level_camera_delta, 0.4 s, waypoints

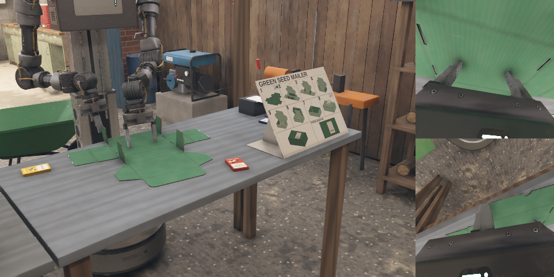R -464 532 1597, 22 96 -15, 87 -12 48, 0. L -275 557 1506, 12 97 -22, 88 0 48, 97. Base. Camera 574, -1 34 94, 100 2 0

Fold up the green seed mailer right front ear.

R508493488500500500501 L502516503501501500501 B500500500
